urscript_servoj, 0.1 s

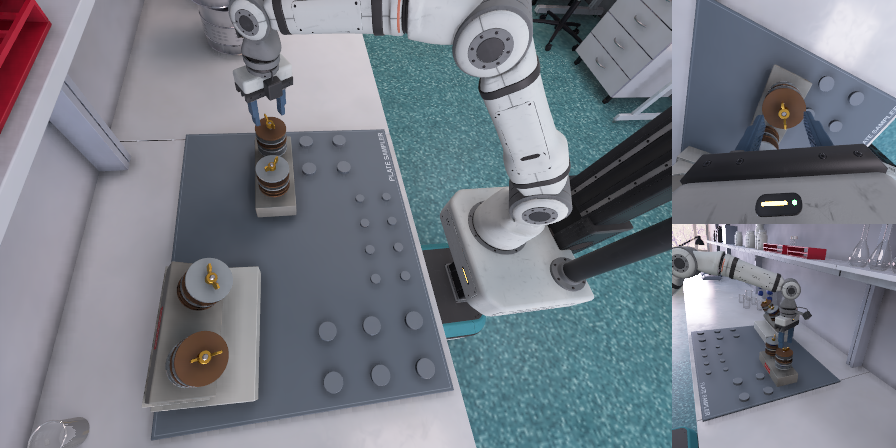R joints 24 38 68 0 74 37, 649 -259 188, 0 -1 -100, -87 -49 0, 56. Torso joints 472. Base. Camera 618 296 710, -15 -44 -89, -99 13 10
servoj([0.4123, 0.6620, 1.1797, -0.0074, 1.2965, 0.6467])
rq_move(126)
set_torso([0.472])
set_base([0.000, 0.000, 0.0000])

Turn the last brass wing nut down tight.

servoj([0.4025, 0.6679, 1.1883, -0.0078, 1.2820, 0.6555])
set_base([0.000, 0.000, 0.0001])
